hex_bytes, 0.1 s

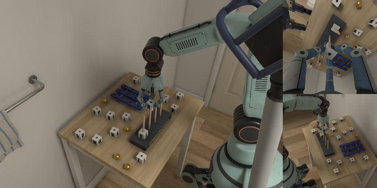R 59 678 724, 0 100 1, -85 0 53, 33, tips 0 -24 146, 22 11 146, -22 12 147. Base. Camera 880, 2 66 75, 100 -3 0

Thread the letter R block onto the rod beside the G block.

80280985F800800800DF4800800800800800800800800800800800800
